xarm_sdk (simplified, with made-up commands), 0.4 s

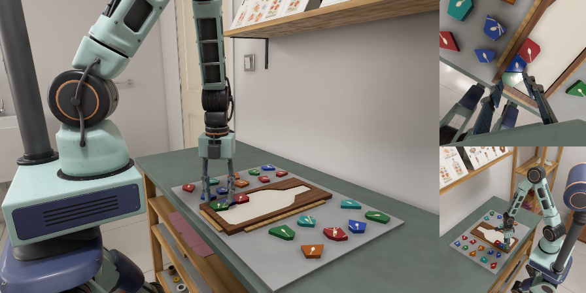R 341 41 63, 0 0 -100, 76 -65 0, 53. Base. Camera -7 -606 419, 46 84 -27, 87 -49 -3
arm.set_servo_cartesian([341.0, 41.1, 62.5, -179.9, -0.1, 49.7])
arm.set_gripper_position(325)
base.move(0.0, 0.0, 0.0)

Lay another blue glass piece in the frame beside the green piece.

arm.set_servo_cartesian([383.2, 102.4, 69.1, -179.9, 0.0, 71.9])
arm.set_gripper_position(296)
base.move(-0.1, -0.1, 0.0)
